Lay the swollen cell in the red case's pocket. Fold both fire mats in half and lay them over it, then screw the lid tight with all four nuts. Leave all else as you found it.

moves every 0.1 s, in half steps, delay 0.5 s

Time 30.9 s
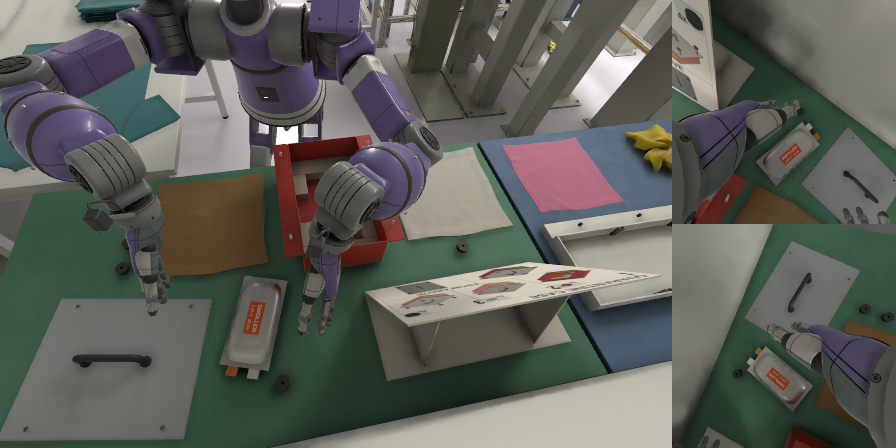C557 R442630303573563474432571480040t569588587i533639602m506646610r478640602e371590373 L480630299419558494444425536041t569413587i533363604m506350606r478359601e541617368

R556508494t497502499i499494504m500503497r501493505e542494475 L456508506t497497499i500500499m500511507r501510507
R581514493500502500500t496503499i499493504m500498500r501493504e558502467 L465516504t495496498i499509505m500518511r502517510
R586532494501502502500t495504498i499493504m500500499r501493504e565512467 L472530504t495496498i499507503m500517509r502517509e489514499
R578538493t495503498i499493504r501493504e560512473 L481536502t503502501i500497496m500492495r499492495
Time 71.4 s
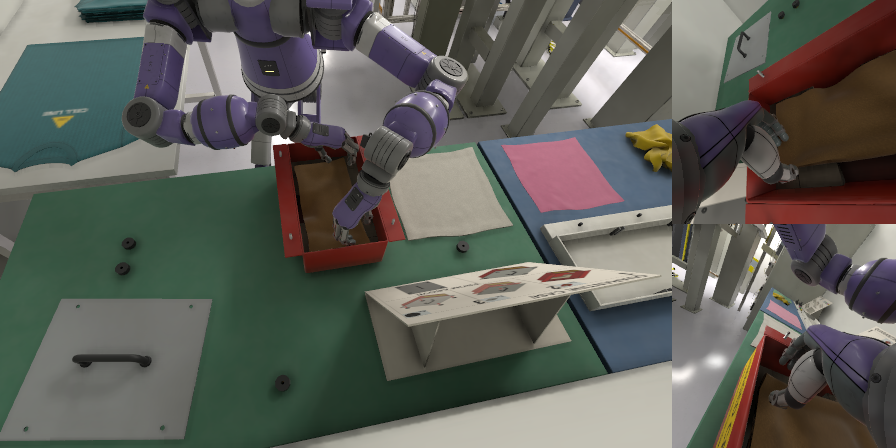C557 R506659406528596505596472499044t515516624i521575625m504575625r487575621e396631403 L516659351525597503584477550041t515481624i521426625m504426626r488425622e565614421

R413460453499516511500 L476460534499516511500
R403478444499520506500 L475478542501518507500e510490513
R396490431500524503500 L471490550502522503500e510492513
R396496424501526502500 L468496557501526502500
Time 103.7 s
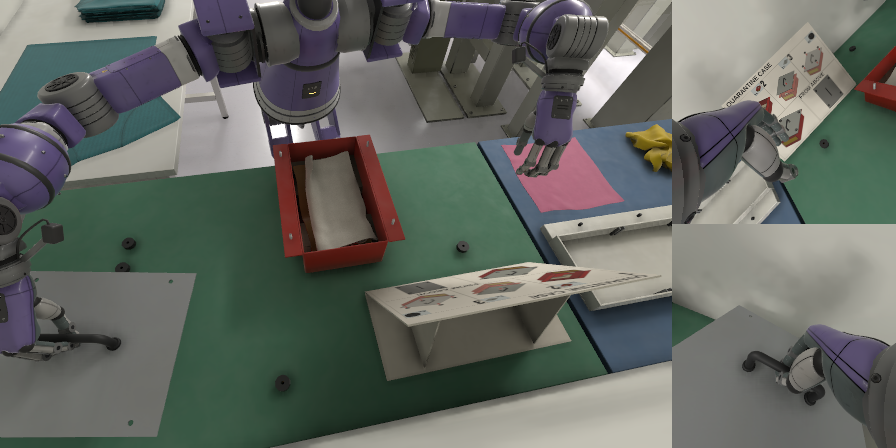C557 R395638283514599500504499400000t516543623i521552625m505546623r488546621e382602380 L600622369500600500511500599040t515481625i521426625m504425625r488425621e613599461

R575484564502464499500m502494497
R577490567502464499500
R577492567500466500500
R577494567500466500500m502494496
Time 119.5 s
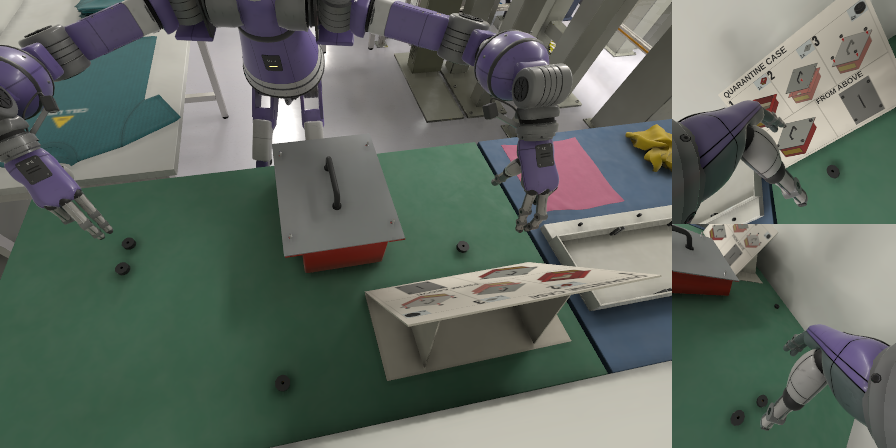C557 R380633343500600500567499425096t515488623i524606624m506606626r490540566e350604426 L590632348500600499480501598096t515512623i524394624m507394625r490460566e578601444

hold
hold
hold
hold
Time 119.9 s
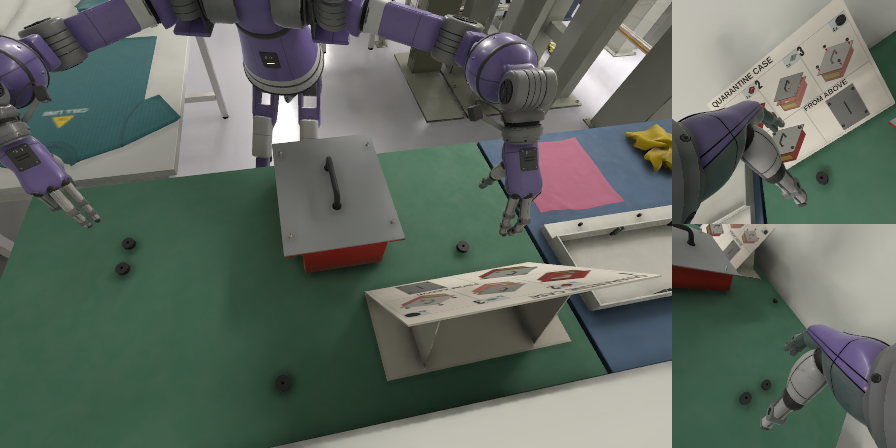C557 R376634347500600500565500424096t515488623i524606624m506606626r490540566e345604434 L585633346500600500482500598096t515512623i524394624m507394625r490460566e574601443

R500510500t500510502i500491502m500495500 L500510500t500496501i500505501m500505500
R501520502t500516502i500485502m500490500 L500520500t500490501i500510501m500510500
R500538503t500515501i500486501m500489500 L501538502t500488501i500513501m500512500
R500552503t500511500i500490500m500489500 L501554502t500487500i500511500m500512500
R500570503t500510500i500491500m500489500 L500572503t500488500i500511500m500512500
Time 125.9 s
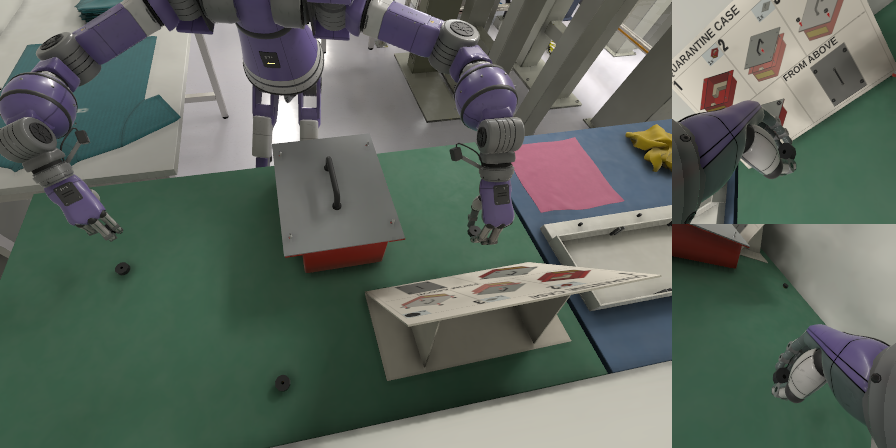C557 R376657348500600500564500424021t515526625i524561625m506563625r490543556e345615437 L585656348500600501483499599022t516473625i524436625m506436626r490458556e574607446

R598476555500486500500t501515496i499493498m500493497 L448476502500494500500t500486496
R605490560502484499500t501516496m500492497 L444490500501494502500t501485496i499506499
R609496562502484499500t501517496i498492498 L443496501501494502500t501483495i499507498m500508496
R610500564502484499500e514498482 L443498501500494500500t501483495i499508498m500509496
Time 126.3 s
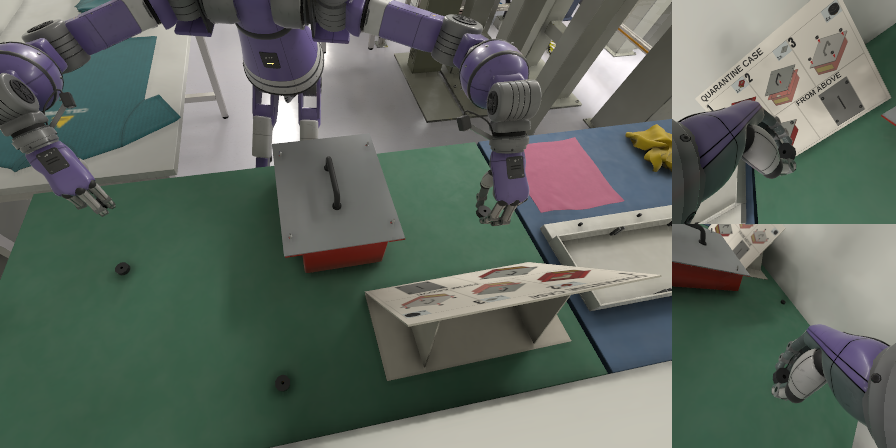C557 R383638352500600500567500426021t515526625i524561625m506563625r490543556e343607437 L581638348500600500481500598022t515473625i524436625m506436626r490457556e574603445

R613500564502484499500 L441500503500494500500
R610498564500484500500 L440500501500494500500
R611500565500484500500 L440502501501494502500
R609500562502484499500 L443502501503494500500e492500483
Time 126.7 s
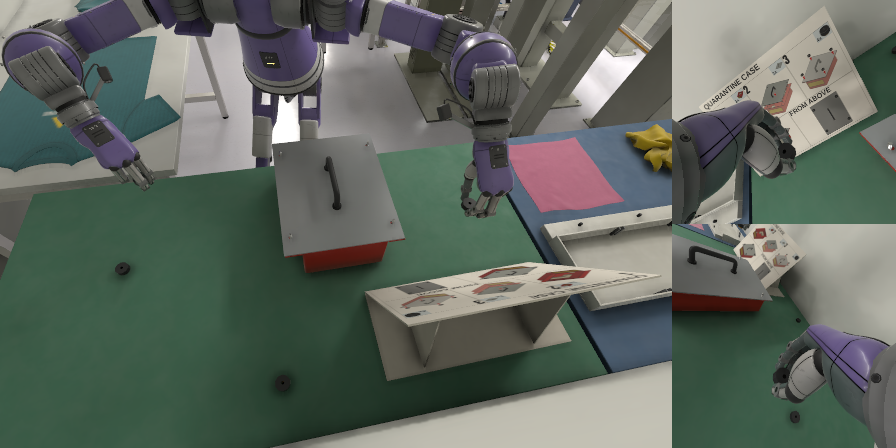C557 R407633366500600500575500434021t515527624i524561625m507563625r490543556e344606436 L569633348499600500476499597022t515472625i524436626m506436626r490457556e574602444

R613502564502484499500 L441502503500494500500
R609506562500484497500 L443504501500494500500t501485496i498507498m499508497
R607512564499484498500e564504453 L443512501500494500500t501483495i498508498m499509497
R597522556500486500500e565508457 L447522500500494500500
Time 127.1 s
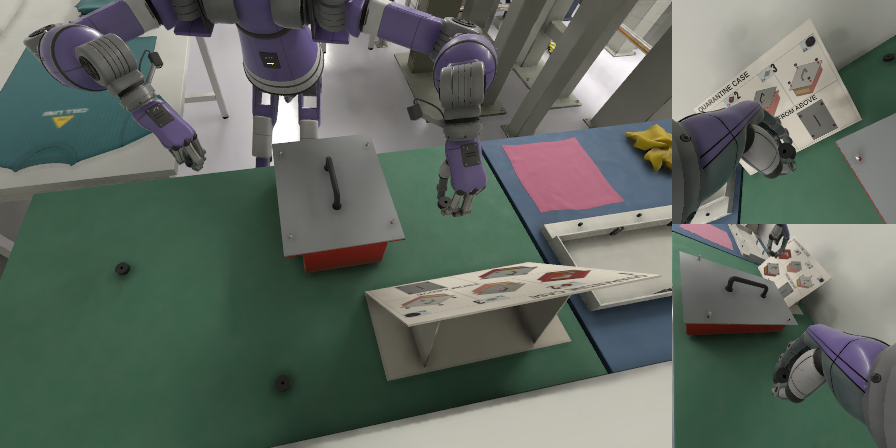C557 R427633377499600500581501441021t515527625i523562626m507564625r490543556e347606431 L558633349500600500472500596021t515472624i524437625m507436625r490457556e573603443

R582532548500488500500e561514465 L456532501500494500500t501485496i499507498m500508497
R564538537502490499500 L467538500t501483495i499508497m500509496
R546538527 L476538501t500488497i499506498m500507497
R528534516499496498500 L486534501m500507498
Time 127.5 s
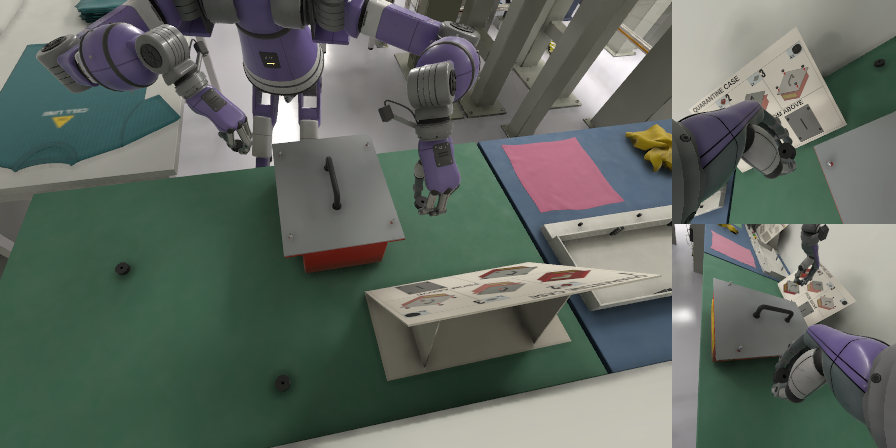C557 R450634391500600500587500451021t515527625i523561626m507564625r490543556e358607421 L547634349500600501468499595022t515472624i524436626m506436625r490457556e571603439

R512526509 L493526501500498500500
R502514503 L497514500
R500504500
hold
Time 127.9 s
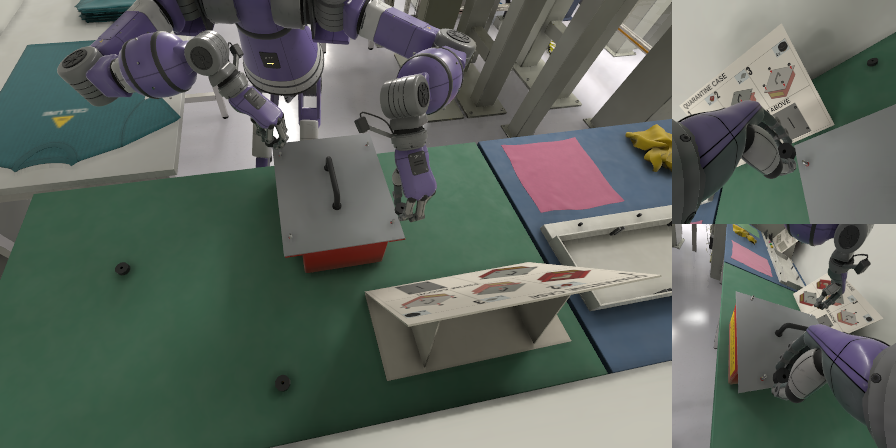C557 R467642400499600501591501458021t515527625i523562626m507564625r490543556e372611413 L538641349500600500465500594022t515472624i524436625m506436625r490457556e569607435

hold
hold
L500500500
R500502500 L500502500
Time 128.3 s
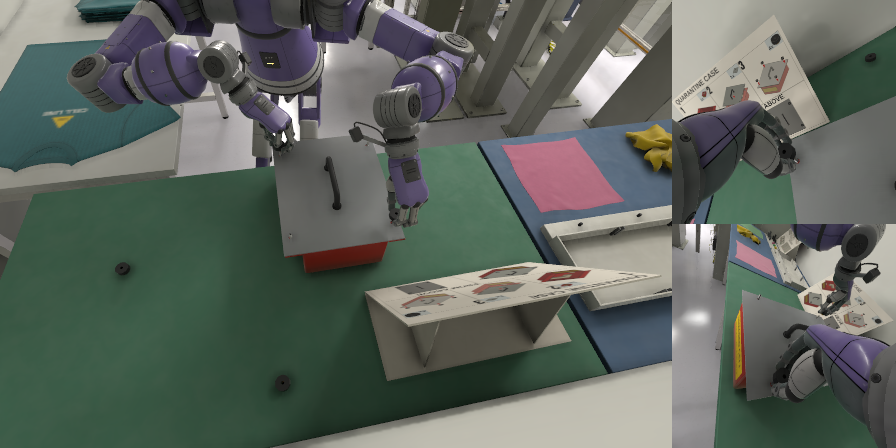C557 R469645401500600500591500459021t515527625i523562626m507564625r490543556e373614413 L537645349500600500464500593022t515473625i524436625m506436626r490457556e569608435

L500504500
R500504500 L498506501
R500506500 L498506501
R500508500 L498508501
R500508500 L500508500
R500510500 L500510500
R500510500 L500510500
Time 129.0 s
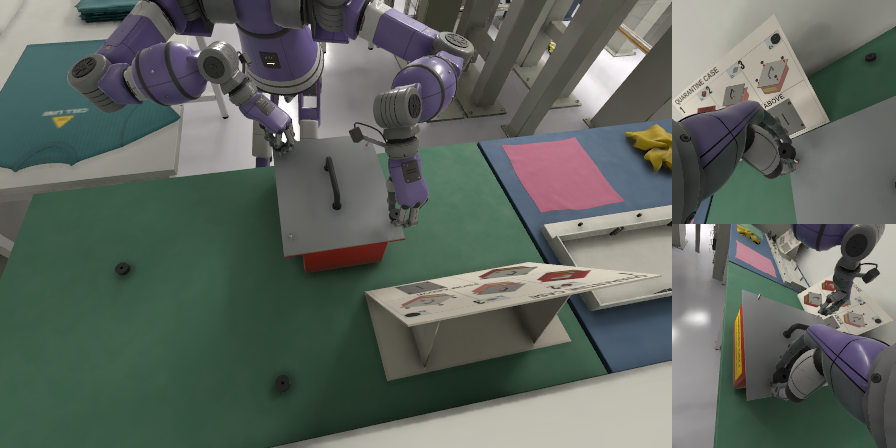C557 R469645401500600500591500459021t515527625i523562626m507564625r490543556e373614413 L537645349500600500464500593022t515473625i524436625m506436626r490457556e569608435

R500512500 L500512500
R500512500 L500514500t501487497m500507497
R500498500t502511497i499494497m499493497 L500500500t501484496i499507499m500508497
R500494497 Lt501483495i499507498m500508497
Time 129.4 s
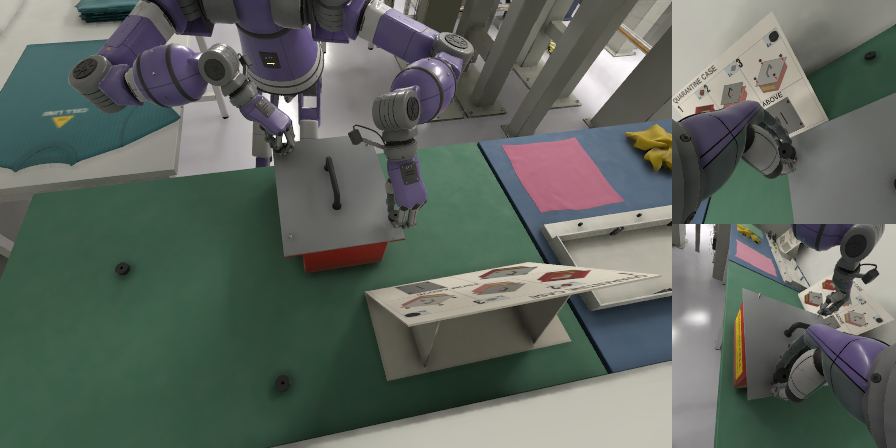C557 R469647401500600500591500459021t515527625i523562626m507564625r490543556e373615414 L536647349500600500464500593022t515473625i524436625m506436626r490457556e569609435

Ri499493498
Rt501512497m500494498
hold
hold
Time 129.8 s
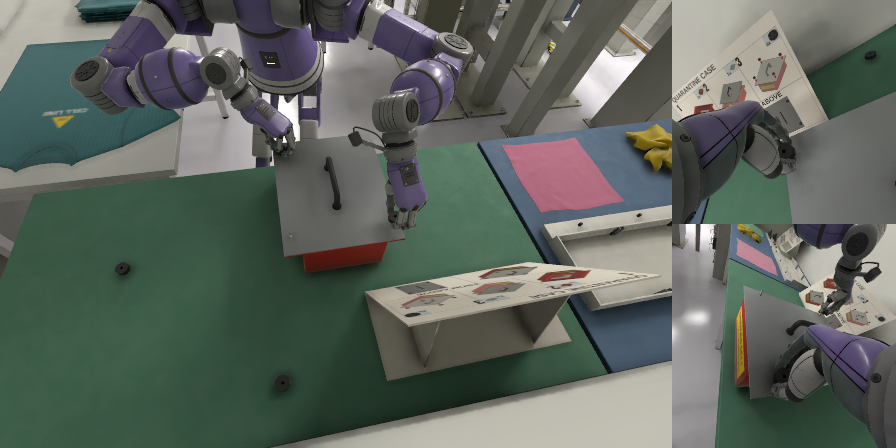C557 R469649401500600500591500459021t515527625i523562626m507564625r490543556e373616414 L536648349500600500464500593022t515473624i524436625m506436625r490457556e569609436

Lt501487496i499506498m500508497
R498500501 L500502497t501488497i499505499m500507498
R498502501t499512497 L499502496
R498504501 L499502496t501486497
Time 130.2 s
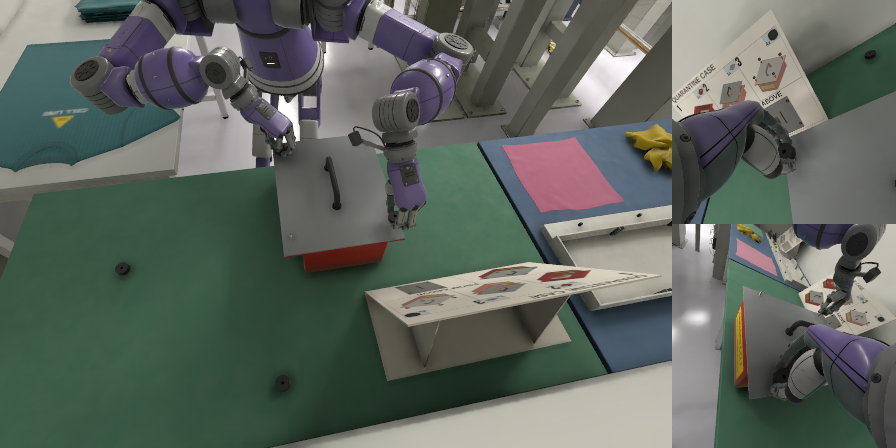C557 R469648401500600500591500459021t516526625i523562625m506563625r490543556e373616414 L536647349500600500464500593022t515472624i524436625m506436626r490457556e569609436

L502504499t501484496i499506498m499507497
R499506498t501513497 L503504500t502482495i499506498m499508497
Rt501514497m500492497 L501502502t502481495i499506498
Rt501516496i499492497 L500502503t502482495
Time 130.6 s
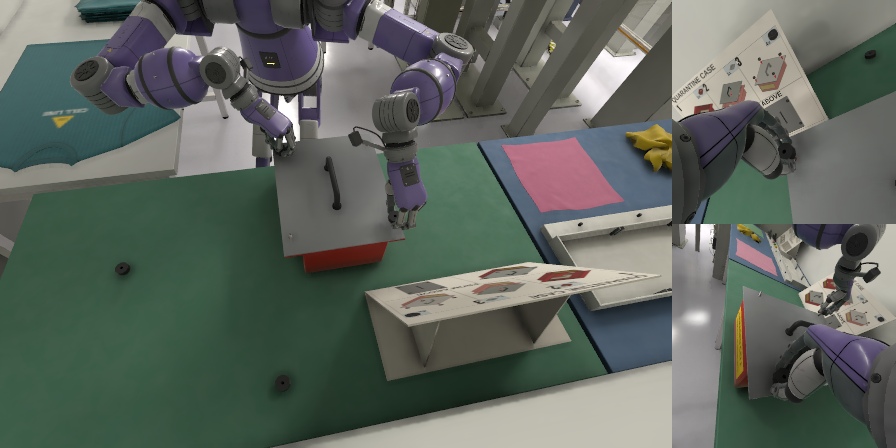C557 R469648401500600500591500459021t516526625i523562626m506563625r490543556e373616414 L537648349500600500464499593022t515473624i524437625m507436626r490457556e569609435

Ri499491497m500491496 L497504502t501482495
Lt500487497i500505499m500506498
R498502501t501515497i499493498m499492497 L496500498
L496500495
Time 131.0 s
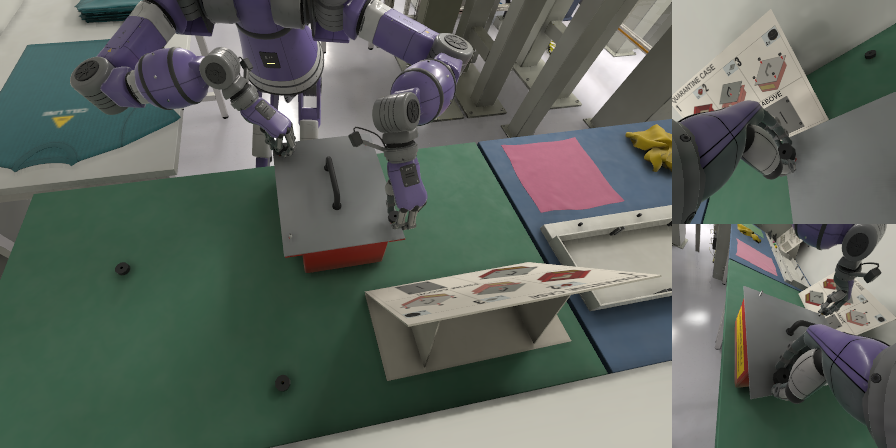C557 R469649401500600499591500459021t515527624i523562626m506564625r490543556e373616414 L537648349500600500464500593022t515473624i523437625m506437625r490457556e569609435

Rt501516495i498492497m500491496 L498502494t501487497m500507497
R499502498 L499504496t502486497
R499504498 L502504496t502484496m500507497
R500504500t502516496 Lt503481495i499505498m500507497
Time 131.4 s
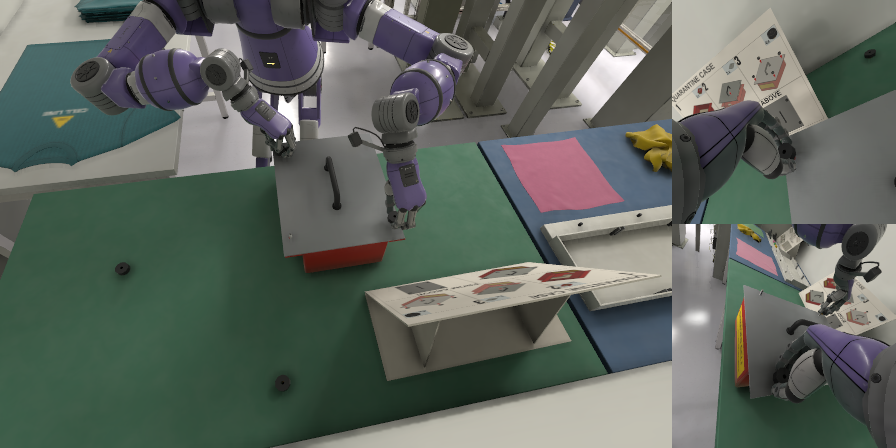C557 R469649401500600500591500459021t515527625i524561625m507563625r490543556e373616414 L536648350500600500464499593022t515473624i524437626m506436626r490457556e569609436

R500504500 L502502499
L500502500
hold
hold
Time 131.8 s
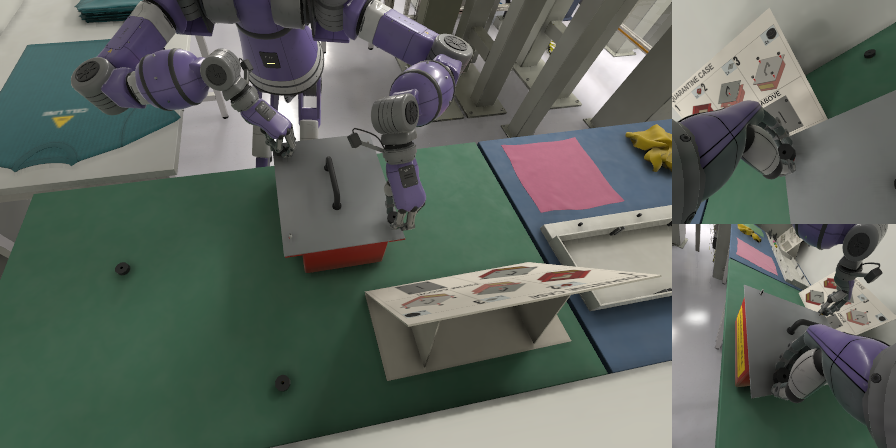C557 R469649401500600500591500459021t515527624i524561625m507564625r490543556e373616414 L536648349500600501464499593022t514474625i524438625m506436625r490457556e569610435

hold
hold
L499504498
L499506498
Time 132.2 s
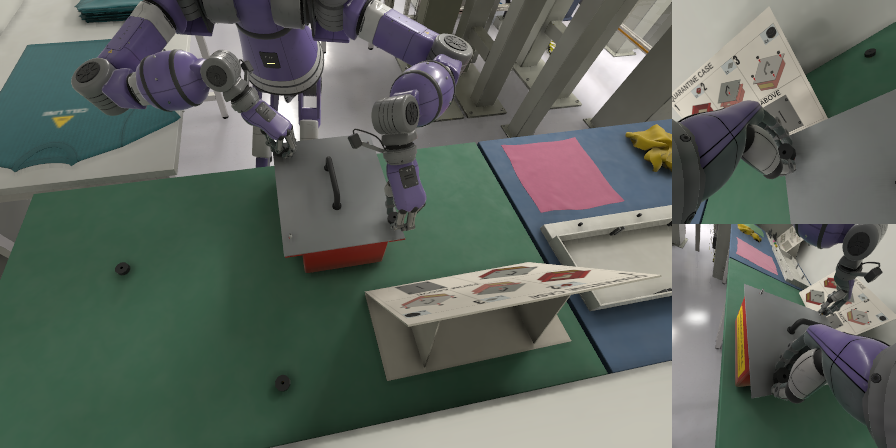C557 R469650401500600500591500459021t515527624i524561625m507564625r490543556e373617414 L536649349500600501464499593021t515473625i524438625m506437625r490457556e569610435

L499510498
L500508497
L500506497
L500504497
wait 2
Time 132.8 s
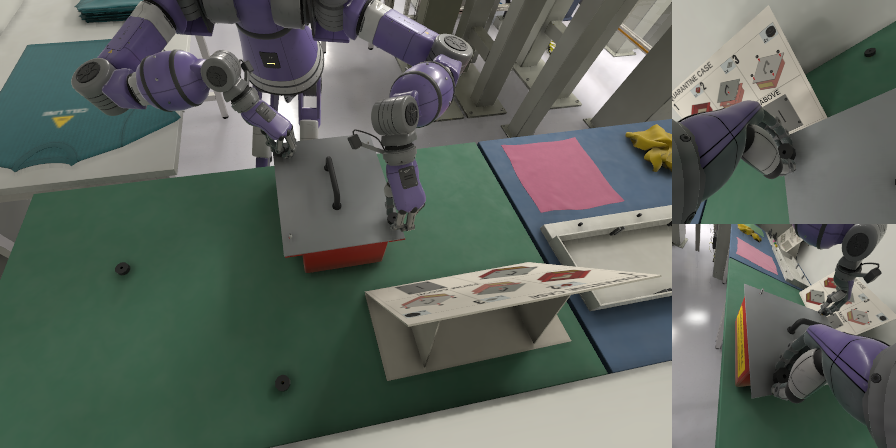C557 R469650401500600500591500459021t515527624i524561625m507564625r490543556e373617414 L536649349500600501464499593021t515473625i524438625m506436625r490457556e569610436

L499500498
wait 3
L500500500
hold
hold
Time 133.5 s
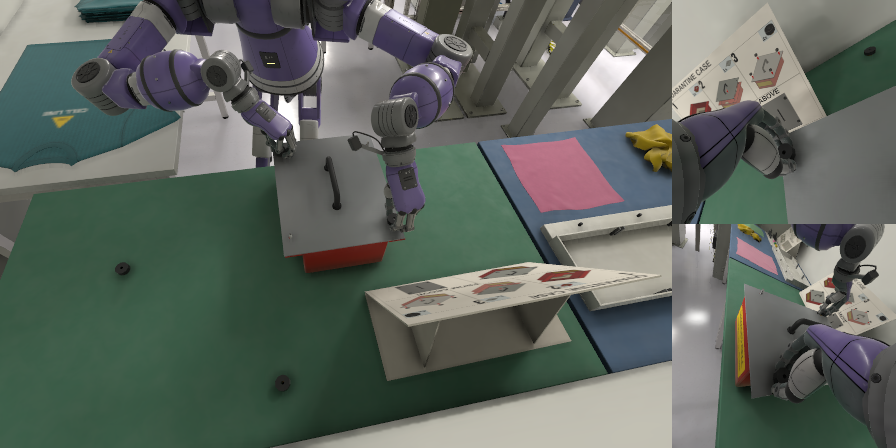C557 R469650401500600500591500459021t515527624i524561625m507564625r490543556e373617414 L536650350500600501464499593021t515473625i524438625m506436625r490457556e569610436

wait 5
R497502500t502515496i499492498m499492497 L499502498t503483496
R497504500t501507499i500497499m500496499 L500504497t501492498i499502499m500503499
R499504498503500500500t500499500i499500500m501500500 L500506497t500501500i500499500m500499500
R499504498i499501500m500501500
Rt500498500i500501500 Lt500501500i500498500m500498500
R498506504t500498500i500502500m500502500 L504506502t500501500i500497500m500497500
R500504526t500496500i500503500m500503500 L519504518499500498500t500502500i500496500m500496500
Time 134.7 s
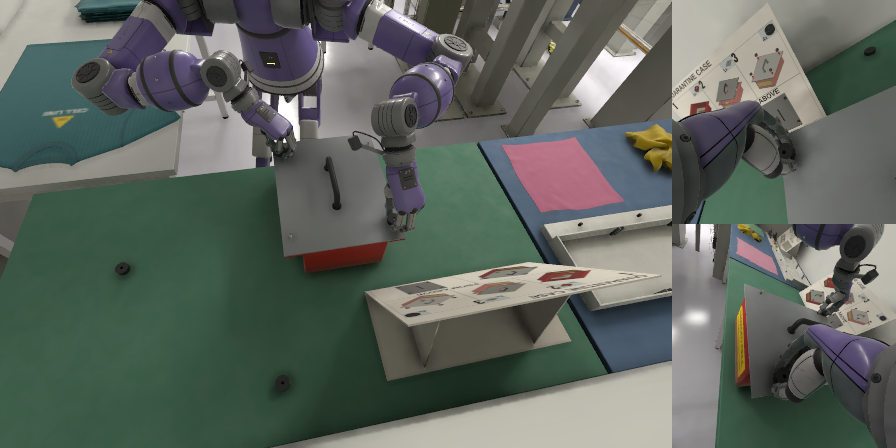C557 R469650401500600500591500459021t516527624i524562625m506564625r490543556e373617414 L536650350500600500464500593021t515473625i524438625m506436625r490457556e569610436

R497502538t500498500 L526502530t500503500
R482502496i500501499m500500499 L484502512
R470504448 L438504482
R489504437m500494498 L448504462t499502500i500505499
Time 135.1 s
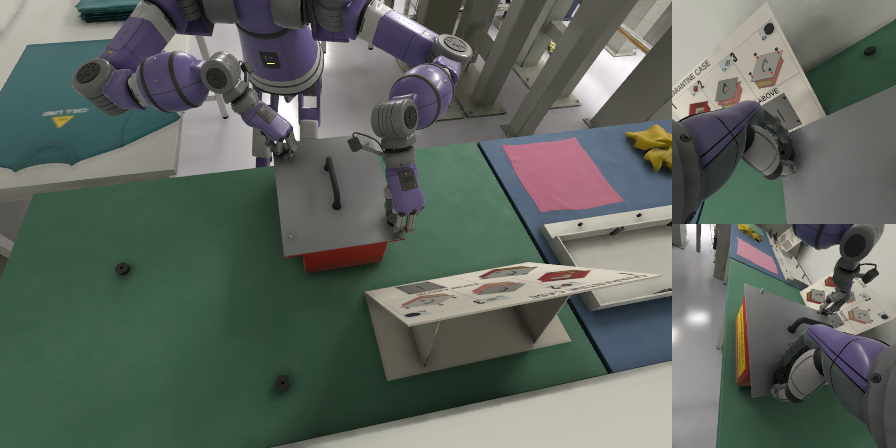C557 R468651401500600501591500459025t516525625i524564626m507566626r490543556e373617415 L536651349500600500464500593026t515476625i524436625m507434625r490457556e569610436

R521502468 L495504461
R542500521i499495500m500499500 L545502486i500501500m500502500
R536498553 L562502515
R505500559i500502501m500501501r500499501 L547502537t499497499
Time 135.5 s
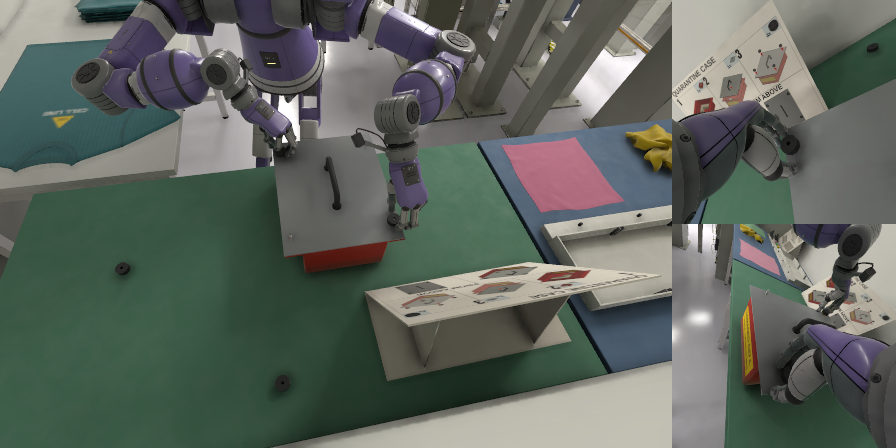C557 R466651401500600501592500460034t515523625i525571626m507572626r490543556e370618416 L535651351500600500464501593034t515478625i524430625m506428626r490457556e569611436

R481500540t505506499e476498511 L517502545t495494499
R460502481t503504499i500502500r500500501e459490516 L461502515t497496499
R460502432t502502500e465488514 L425502482t498498500
R490502435t500500501e499494498 L444504460t500499500
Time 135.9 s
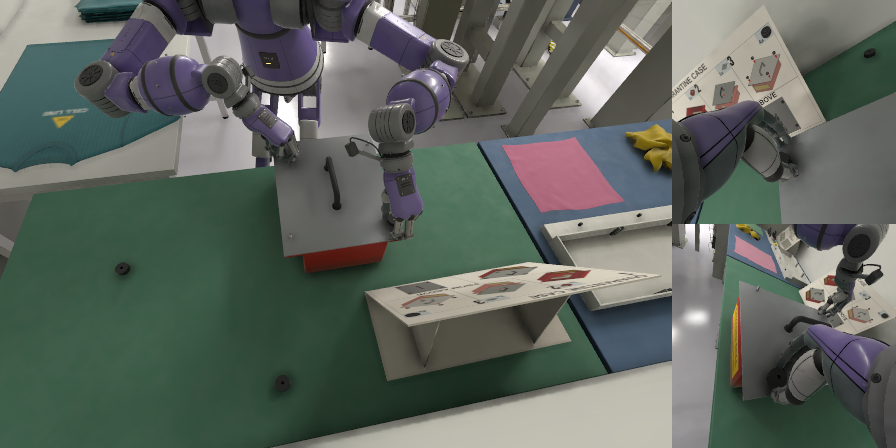C557 R470651400500600501591501459033t512519625i523566625m507568624r490543556e374618414 L536651347500600500464500593036t519483625i524433625m506431625r490457556e567612433

R521502468t499499500i499496499m499495499e527498486 L492502461i499500500m500502500r500503510
R542502521t499499500i499496499e537504482 L545502486t501496500i499501500m500502499
R536500550 L564502514t502490498i499504499m500504498r500501505
R507500558 L548502539t499485497i499507499m500506498r500500497
